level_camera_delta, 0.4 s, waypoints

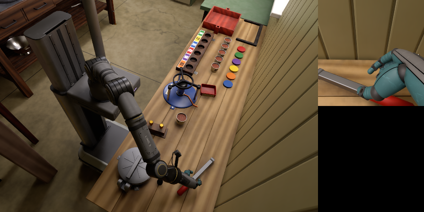R 208 849 239, 50 74 45, 67 0 -74, 19, tips 13 17 104, 13 62 105, 5 37 62. Base. Camera 908, 5 82 58, 100 -6 0

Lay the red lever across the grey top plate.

R507531507500500500491t500509499i500492499m500500500 B500500500
